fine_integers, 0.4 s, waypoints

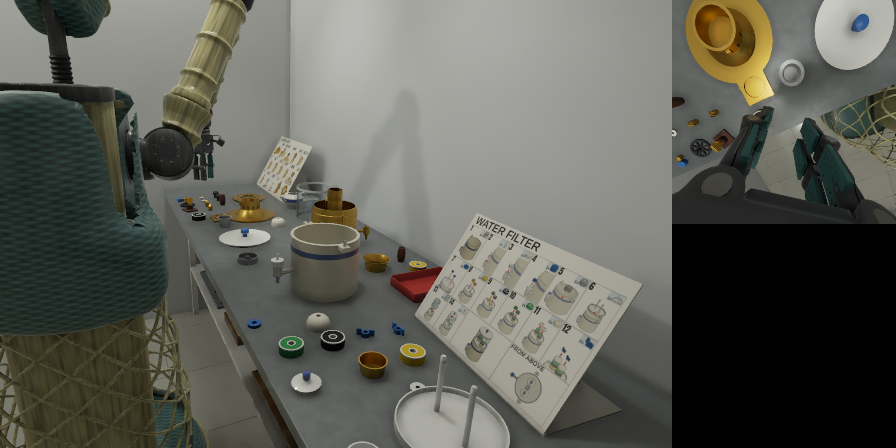R 548 -318 204, -1 0 -100, -85 53 1, 38. Base. Camera -1188 -291 557, 90 -30 -31, -30 -95 4
54790,-31752,20375,15218,-27429,-48,3832,0,0,0

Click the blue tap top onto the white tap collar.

54641,-31756,20438,15252,-27448,24,3832,7338,563,1557
